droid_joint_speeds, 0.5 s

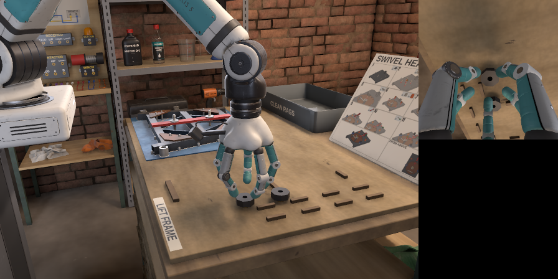R joints 36 37 98 0 44 -62, 509 -328 63, 0 0 -100, 90 44 -1, 52, tips 0 -34 146, 33 -11 147, 20 27 146, -20 28 147, -33 -11 147. Torso joints 694. Base. Camera 256 -935 394, 27 91 -33, 95 -30 -4

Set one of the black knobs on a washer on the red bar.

[0.00, 0.00, -0.01, 0.01, 0.01, -0.01, 0.66, 0.000, 0.000, 0.000, 0.000, 0.000, 0.000, 0.000, 0.000, 0.000, 0.000, 0.000, 0.000, 0.000, 0.000, 0.000, 0.000, 0.000, 0.000, 0.000]
